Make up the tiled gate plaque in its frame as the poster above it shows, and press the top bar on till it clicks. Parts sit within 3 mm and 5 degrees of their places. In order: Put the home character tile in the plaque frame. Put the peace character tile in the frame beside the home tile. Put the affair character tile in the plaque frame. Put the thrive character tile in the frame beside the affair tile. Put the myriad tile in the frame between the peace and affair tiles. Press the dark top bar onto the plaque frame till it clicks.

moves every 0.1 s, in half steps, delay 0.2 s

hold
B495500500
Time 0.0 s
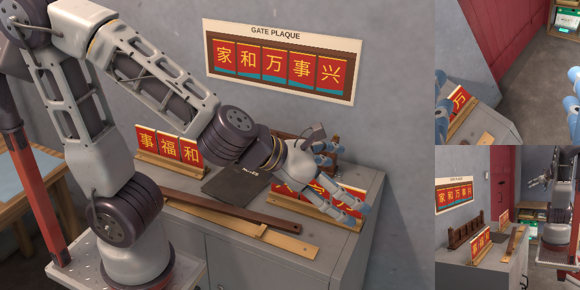C534 R546627408583554512506513401126t518426647i518574647m482574647r482426647e417549437

B483500500
B470500500
B466500500
B475500500
hold
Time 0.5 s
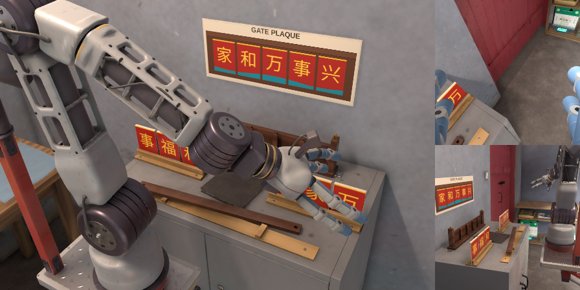C534 R542627401583554512506513401126t518426647i518574647m482574647r482426647e414549431

hold
hold
hold
hold
hold
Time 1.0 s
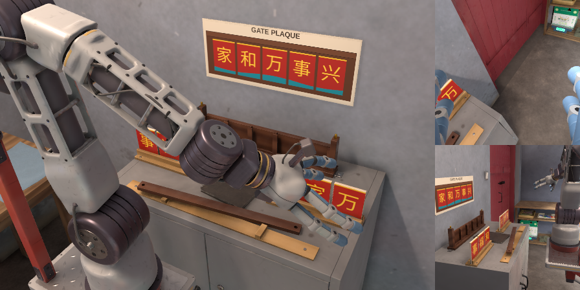C534 R539627397583554512506513401126t518426647i518574647m482574647r482426647e411549426

R503504510494490501500t500501500i500499500m500499500r500501500
R505506523490478503500t500505500i500495500m500495500r500505500
R506508533485468504500t500508500i500492500m500492500r500508500
R505510537481464506500t500510500i500490500m500490500r500510500
R507510539481462506500t500510500i500490500m500490500r500510500
R509510540481462504500t500508500i500490500m500490500r500510500
